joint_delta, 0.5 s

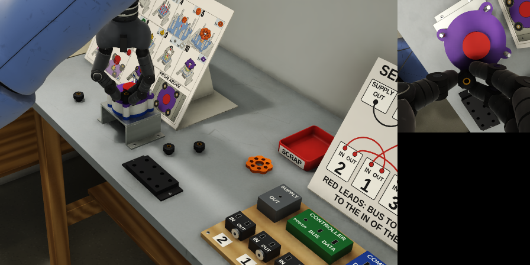R joints 134 22 -124 127 -54 24 -131, 581 -50 123, 0 0 -100, 78 -63 0, 12, tips 0 -18 176, 15 16 177, -15 18 178. Torso joints 546. Camera -159 -977 832, 60 57 -56, 71 -70 5

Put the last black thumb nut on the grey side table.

R502502501499499504493488t500509497i500494498m500491497
